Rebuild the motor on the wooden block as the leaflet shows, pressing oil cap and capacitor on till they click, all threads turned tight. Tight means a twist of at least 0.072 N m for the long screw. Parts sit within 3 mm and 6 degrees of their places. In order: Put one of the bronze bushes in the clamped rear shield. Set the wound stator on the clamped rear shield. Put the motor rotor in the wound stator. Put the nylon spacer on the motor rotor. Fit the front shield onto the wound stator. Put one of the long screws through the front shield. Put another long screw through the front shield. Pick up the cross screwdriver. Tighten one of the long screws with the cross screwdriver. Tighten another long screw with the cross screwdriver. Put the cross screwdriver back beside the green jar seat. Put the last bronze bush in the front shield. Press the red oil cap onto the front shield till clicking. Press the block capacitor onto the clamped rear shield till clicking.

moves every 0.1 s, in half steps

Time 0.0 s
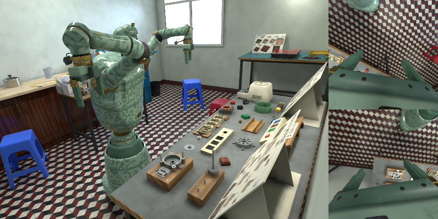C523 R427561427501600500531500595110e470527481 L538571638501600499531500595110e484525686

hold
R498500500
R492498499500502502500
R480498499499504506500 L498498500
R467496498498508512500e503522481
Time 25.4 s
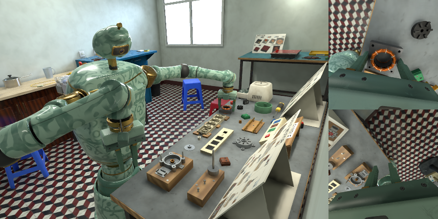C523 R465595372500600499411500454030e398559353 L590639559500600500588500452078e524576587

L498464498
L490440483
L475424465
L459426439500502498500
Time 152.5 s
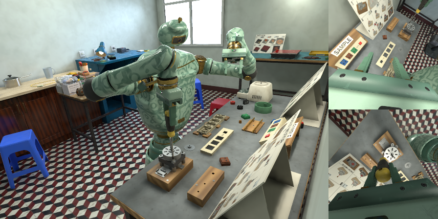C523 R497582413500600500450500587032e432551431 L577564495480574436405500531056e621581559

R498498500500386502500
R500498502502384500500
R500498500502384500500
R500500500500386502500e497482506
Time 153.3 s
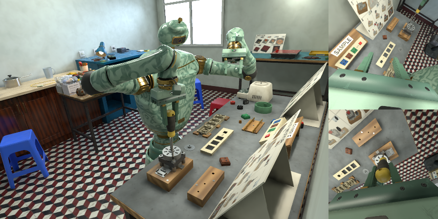C523 R497582413500600500420500440032e431545433 L577564495480574436405500531056e621581559

R500498500502384502500
R500498500502386502500
R500498500502386500500
R498498502500386500500
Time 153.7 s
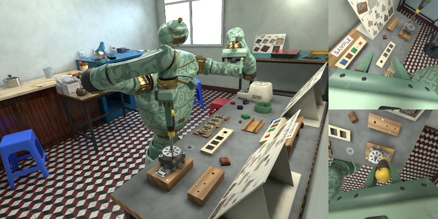C523 R498582413500600500492500400032e431543433 L577564495480574436405500531056e621581559

R500498502500384502500
R498498502500388502500
R500498502502404502500
R498498502502426500500
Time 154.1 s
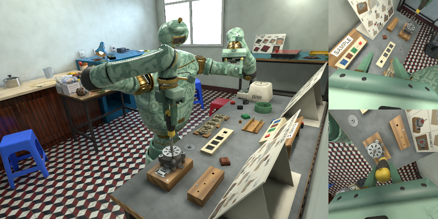C523 R498582413500600500562500422032e431542434 L577564495480574436405500531056e621581559

R498500500500458500500
hold
R500498500500498500500
hold
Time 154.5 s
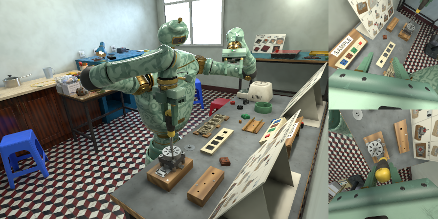C523 R498582413500600500571500430032e431542434 L577564495480574436405500531056e621581559

hold
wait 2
R498500502500498500500
R499502504
R501508504
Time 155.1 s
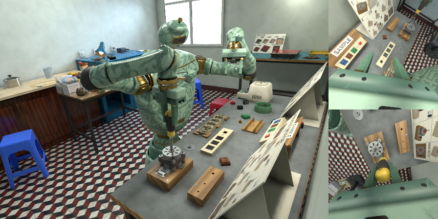C523 R498582413500600500572500431032e431542434 L577564495480574436405500531056e621581559

R500512502500504500500
R500508500500528500500
R498506500500558500500
R498506500500586500500e500504498
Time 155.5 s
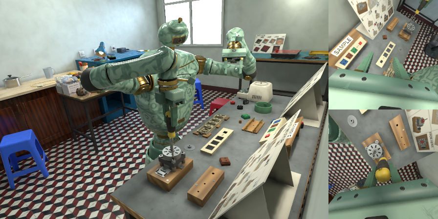C523 R498583413500600499556500417032e431543434 L577564495480574436405500531056e621581559

R498506500500606500500
R500506500500616500500
R500506500500618500500
R498506500500618500500
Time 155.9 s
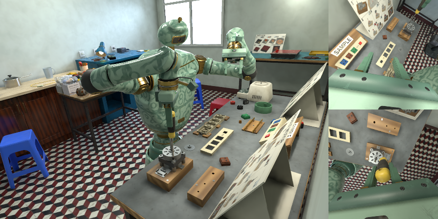C523 R498583413499600500469500405032e431544433 L577564495480574436405500531056e621581559

R498506500500618498500
R498506500500618498500
R498506500500618500500e500508498
R498508500500618500500
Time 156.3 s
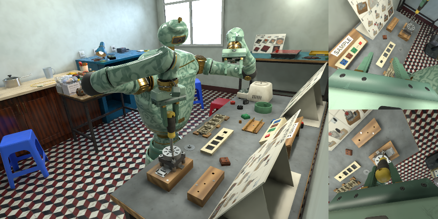C523 R498583413500600500408500462032e431546432 L577564495480574436405500531056e621581559

R498508500500618500500
R498508500500618500500
R498508500500618500500
R498508500500616500500
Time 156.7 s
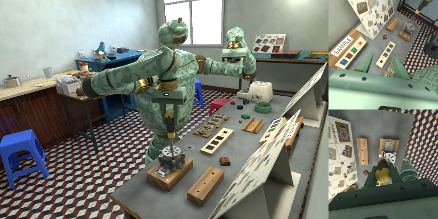C523 R498583413500600500410500544032e431548432 L577564495480574436405500531056e621581559

R498508500500618498500
R498508500500618498500e500510498
R498508502500618500500
R498508502500618500500
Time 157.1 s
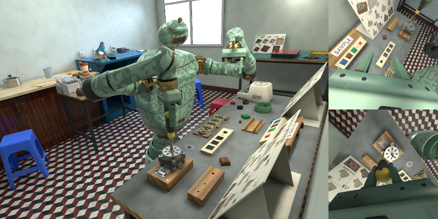C523 R497583413500600499475501597032e431550431 L577564495480574436405500531056e621581559

R498508502500618500500
R498508500502618498500
R500508500502614498500
R500508502502598500500
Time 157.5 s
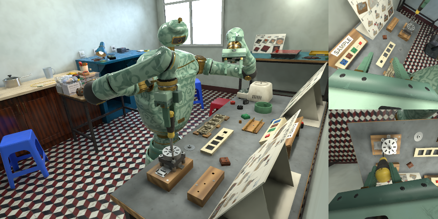C523 R497583413500600499555501584032e432553430 L577564495480574436405500531056e621581559

R500508502502578500500
R498508502502544500500
R498508502502516500500
R500508500502504500500
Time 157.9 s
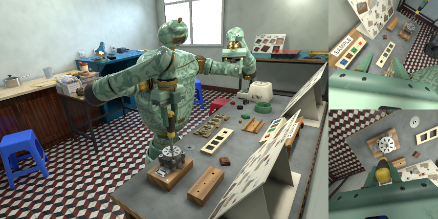C523 R497583413500600499575501566032e432555430 L577564495480574436405500531056e621581559

R500508500
hold
R498506502502498500500
R500500502502494500500
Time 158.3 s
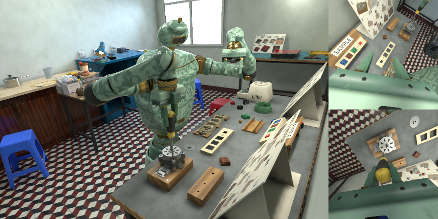C523 R497583413500600499576501566032e432555430 L577564495480574436405500531056e621581559

R500492500502484502500
R500490500502462502500
R498492502502440500500
R498496502500416500500
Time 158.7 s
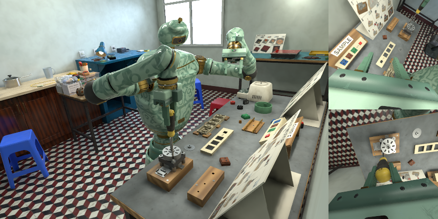C523 R497582413500600500549500587032e433553430 L577564495480574436405500531056e621581559

R498500500500398500500
R500500500500388502500
R500498500500386502500
R500496500500386502500
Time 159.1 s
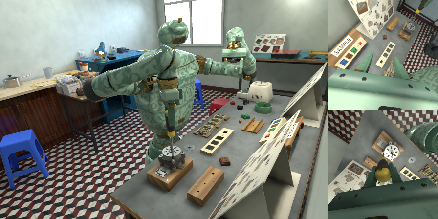C523 R497582413500600500469500595032e432551431 L577564495480574436405500531056e621581559

R498498500500386500500e495482507
R498500500502386500500
R500498500502386502500
R500498500500386502500
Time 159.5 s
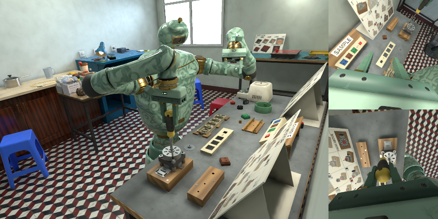C523 R497582413499600501409499541032e432547432 L577564495480574436405500531056e621581559

R500498500500386500500
R500498500500386500500
R500498500500386500500
R500498502502386502500
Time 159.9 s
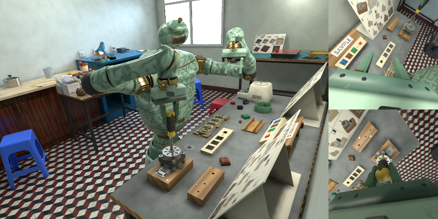C523 R498582413500600500409500459032e431546433 L577564495480574436405500531056e621581559

R500498502502384502500
R500498502500384500500
R498498502500386500500
R498498502500386502500
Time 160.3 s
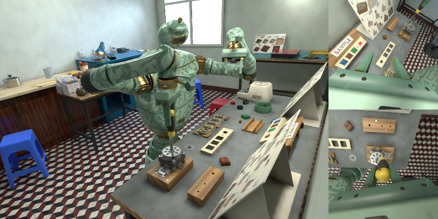C523 R498582413500600500461500408032e431544433 L577564495480574436405500531056e621581559

R500498502502386502500
R500498502502384502500
R498498500502388500500
R498498500502404500500e497486506
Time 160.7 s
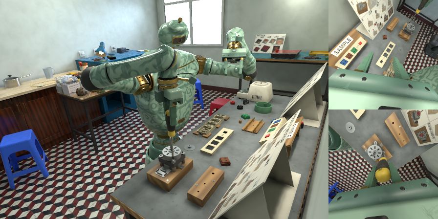C523 R498582413500600500542500409032e431542434 L577564495480574436405500531056e621581559

R498500502500426502500
R500498502500458500500
R500498502500486500500
R498498500500498500500
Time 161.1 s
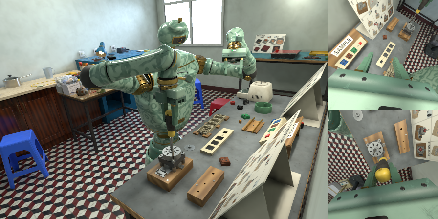C523 R498582413500600500571500429032e431540435 L577564495480574436405500531056e621581559

hold
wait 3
R500500500500498500500
R500502500
R500508500
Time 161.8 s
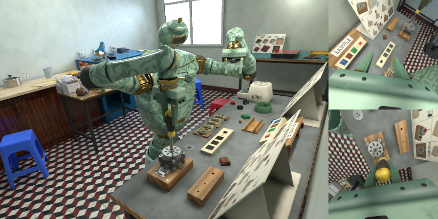C523 R498582413500600500572500430032e431541435 L577564495480574436405500531056e621581559

R500512502498504500500
R500508502498528500500
R498506500500558500500
R498506498500586498500
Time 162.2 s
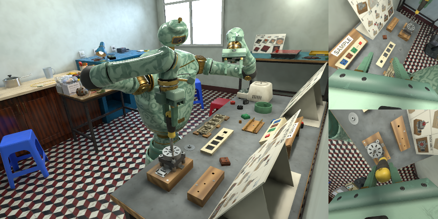C523 R498583413500600499556500417032e431541434 L577564495480574436405500531056e621581559

R498506498500606498500
R500506498500616498500
R500506498500618500500
R500506500498618500500
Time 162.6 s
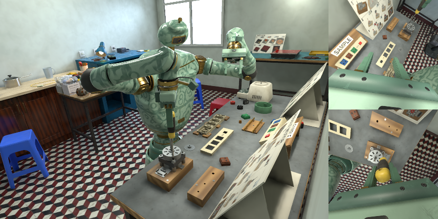C523 R498583413499600500478500402032e431544433 L577564495480574436405500531056e621581559

R498506500498616498500
R498506500498616498500e498508498
R498506498500616498500
R498506498500616498500
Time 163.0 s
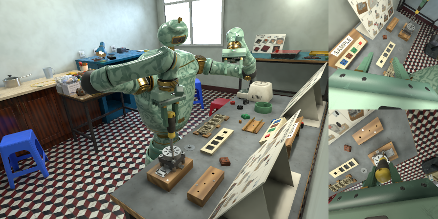C523 R498583413500600500412500452032e431545433 L577564495480574436405500531056e621581559

R498508500500618500500
R498508500500618500500
R498508500500616498500
R498508500500616498500
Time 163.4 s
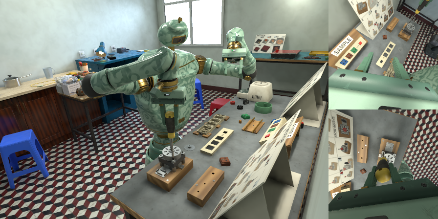C523 R498583413500600500406500534032e431548432 L577564495480574436405500531056e621581559

R500508500500618498500
R500508500500618500500e498510498
R500508500500618498500
R498508500500616498500
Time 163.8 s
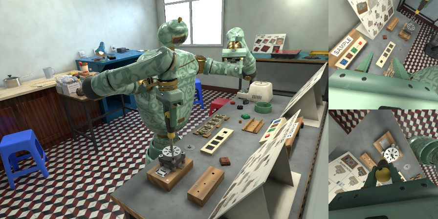C523 R497583413500600500464500593032e431550431 L577564495480574436405500531056e621581559

R498508500500616498500
R500508500500618498500
R500508502500616498500
R500508500500598498500
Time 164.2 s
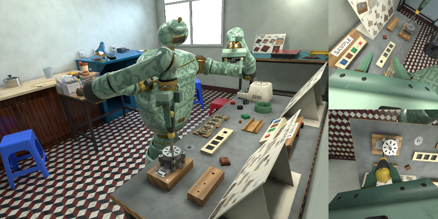C523 R497583413500600499546501589032e432553430 L577564495480574436405500531056e621581559

R500508500502576498500
R500508500502544500500
R500508500502516500500
hold
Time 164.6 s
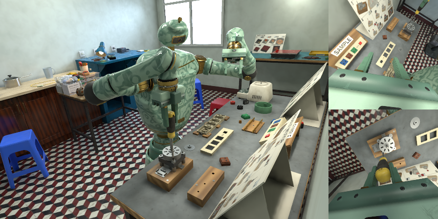C523 R497583413500600499574501567032e432554430 L577564495480574436405500531056e621581559

hold
R500500500502494500500
R500492500502484500500
R500490502500462500500
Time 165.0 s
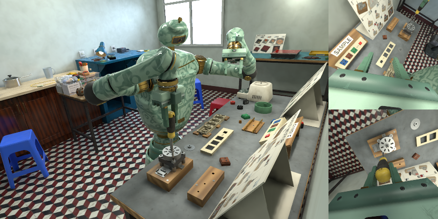C523 R498583413500600500571500571032e433553430 L577564495480574436405500531056e621581559

R498492502500438500500
R498496502500412500500
R498498500500392500500
R498500498500382502500e495482507
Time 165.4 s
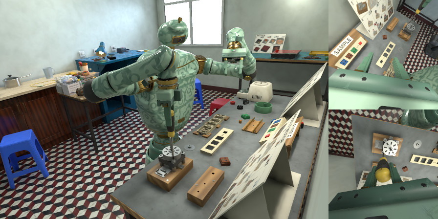C523 R497582413501600500517500598032e432551431 L577564495480574436405500531056e621581559

R500500500500382502500
R500498500500382502500
R500498500500380502500
R500498500500380500500
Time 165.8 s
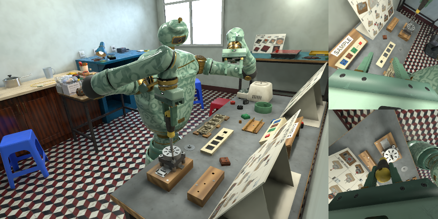C523 R498582413500600500436500576032e432548432 L577564495480574436405500531056e621581559

R500498500500380500500
R498498500500382502500
R500498502500382502500
R500498500500380502500
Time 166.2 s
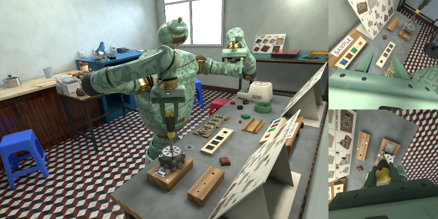C523 R498582413500600500400500499032e431546432 L577564495480574436405500531056e621581559

R500498500502384502500
R500498502502400500500
R500498502500422500500
R498498502500456500500
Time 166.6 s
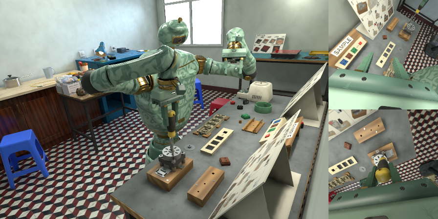C523 R498582413500600500426500433032e431545433 L577564495480574436405500531056e621581559

R498498500500484500500
R500498500
hold
hold
hold
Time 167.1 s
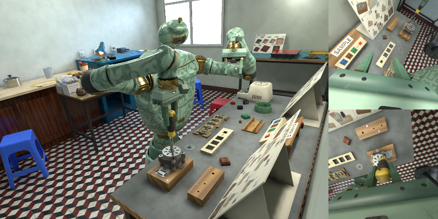C523 R498582413500600500431500428032e431544433 L577564495480574436405500531056e621581559

hold
R498500502
R499504504500498502500
R499508504
R500512502500504500500
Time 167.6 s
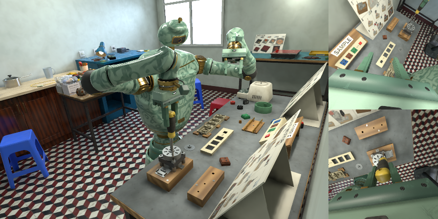C523 R498583413500600500431499427032e431545433 L577564495480574436405500531056e621581559

R498510502500526500500e498502500
R498508500500550500500
R498508500502576500500
R498508500502594500500
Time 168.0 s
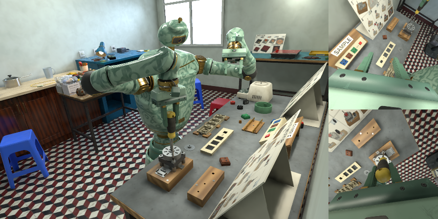C523 R498583413500600500408500462032e431545433 L577564495480574436405500531056e621581559

R498508500500602500500
R498508500500606500500
R498508500500604498500
R498508500502604498500e500508498
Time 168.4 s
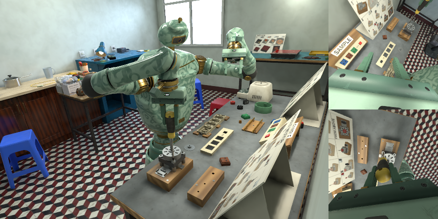C523 R498583413500600499407500536032e431548432 L577564495480574436405500531056e621581559

R498508500502604498500
R498508502500604500500
R498508502500604500500
R498508502502602498500
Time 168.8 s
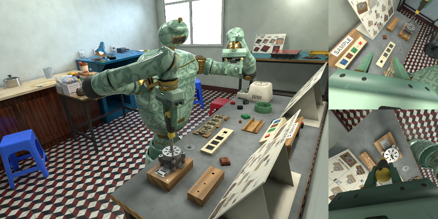C523 R498583413500600499456501590032e431549432 L577564495480574436405500531056e621581559

R498508500502590498500
R498508500502570498500
R498508500502542500500
hold
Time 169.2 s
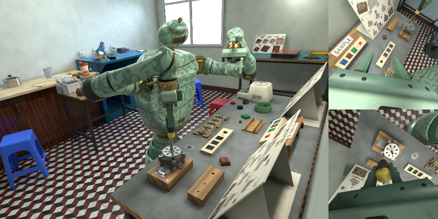C523 R497583413500600499495501600032e431551431 L577564495480574436405500531056e621581559

hold
hold
R498498502502496500500
R498488502502488502500
R498470502502470502500
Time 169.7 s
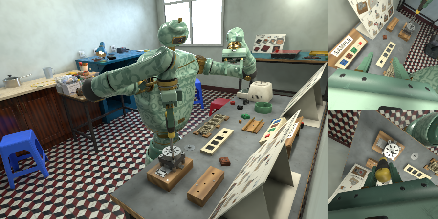C523 R497583413500600500492500600032e431550431 L577564495480574436405500531056e621581559

R500450502502450502500
R500432502500428500500
R504418501500412500500
R516422512506406497500
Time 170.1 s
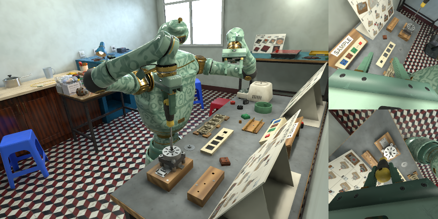C523 R498572413500600500453500588032e434541433 L577564495480574436405500531056e621581559

R532438526509406495500
R550460537513404490500
R559476546516404488500
R565490549518406483500
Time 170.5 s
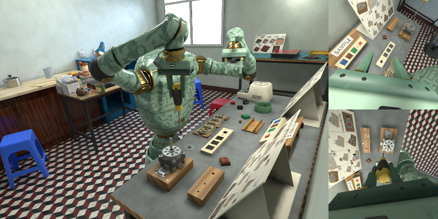C523 R506560419503600509407499536032e442533434 L577564495480574436405500531056e621581559

R568498553517406479500
R570504553516406473500
R570504555516406470500
R570506555515408466500
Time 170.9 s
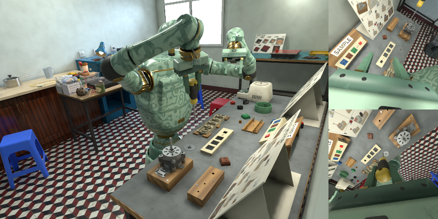C523 R522560431508596526410518461032e453534432 L577564495480574436405500531056e621581559

R568508555513410464500
R569510557513410460500
R569510557512412456500
R571510557511414452500
